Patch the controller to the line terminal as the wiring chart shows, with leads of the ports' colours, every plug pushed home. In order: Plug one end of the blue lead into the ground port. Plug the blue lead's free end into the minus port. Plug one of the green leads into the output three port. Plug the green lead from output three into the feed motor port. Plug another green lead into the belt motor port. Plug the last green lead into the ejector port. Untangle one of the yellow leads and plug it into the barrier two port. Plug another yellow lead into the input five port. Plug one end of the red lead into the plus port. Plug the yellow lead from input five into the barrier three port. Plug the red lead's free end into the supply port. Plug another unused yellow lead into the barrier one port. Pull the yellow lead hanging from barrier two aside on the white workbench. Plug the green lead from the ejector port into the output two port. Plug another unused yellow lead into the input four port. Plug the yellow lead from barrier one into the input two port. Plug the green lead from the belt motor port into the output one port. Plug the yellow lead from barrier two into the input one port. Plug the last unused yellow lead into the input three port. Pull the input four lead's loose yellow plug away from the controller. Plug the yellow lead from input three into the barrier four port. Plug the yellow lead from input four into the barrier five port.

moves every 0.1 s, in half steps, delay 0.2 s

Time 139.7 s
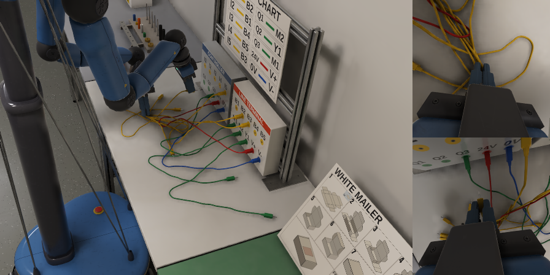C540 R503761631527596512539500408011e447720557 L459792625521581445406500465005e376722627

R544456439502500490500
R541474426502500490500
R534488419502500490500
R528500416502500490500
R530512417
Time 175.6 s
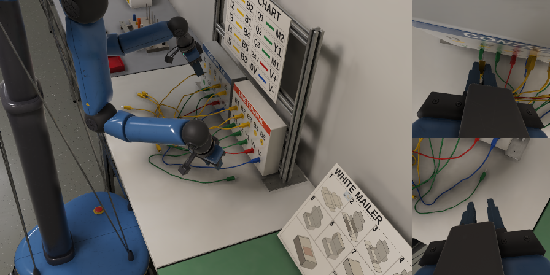C540 R523759525528586542584500445026e436723534 L510758654537592516538500408011e410722636

L511500505
L509498504
L510498502
L510500502
L511500505501500498500
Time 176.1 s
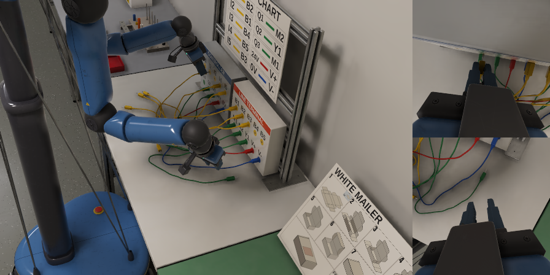C540 R523759525528586542584500445026e436723534 L513758655537592516538500408011e413721637

L511498505
L513498506
L514498507
L516498508
L518498508
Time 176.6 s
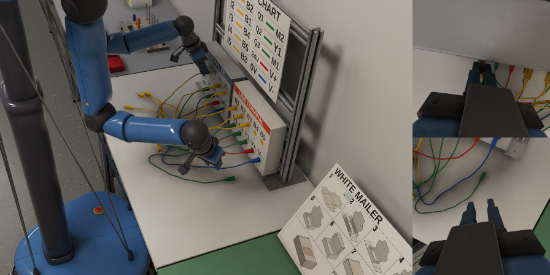C540 R523759525528586542584500445026e436723534 L515759656537592515538500408011e415721637

L520498509
L518498508
hold
hold
hold
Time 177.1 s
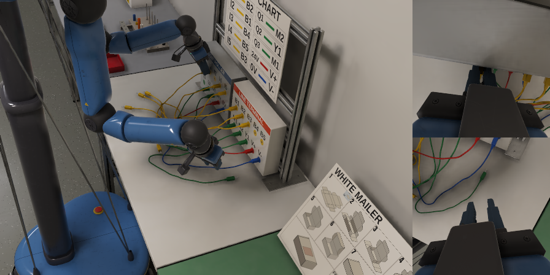C540 R522758525528586542584500445026e436723534 L516759656536592515538500408011e418720638

L507498503
L500498500
L498498499
hold
hold
R508508511500514500500 L500498500500500500515
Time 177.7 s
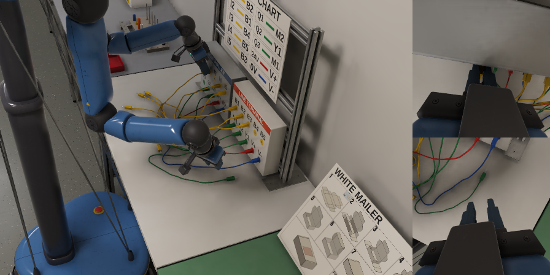C540 R523759525528587542584500445026e436723534 L516759656537592516538500408011e416720637

R523520526500530500500
R538536546500546500500
R551550561500556500500
R553560567501560498500
R550564563501560498500
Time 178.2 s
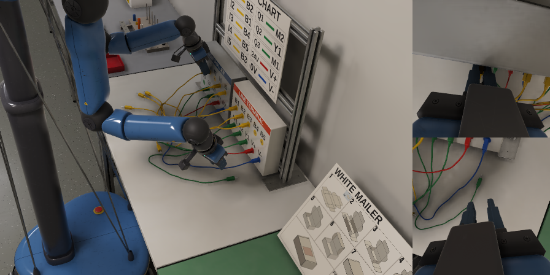C540 R528763531535587535570500429026e432723536 L516759656537592516539500408013e416720638

R536554546501548498500
R521542525499534497500 L496498500
R508524511500518500500 L478482501501506498500
L454466505502514496500
R498498499 L424468520500526496500
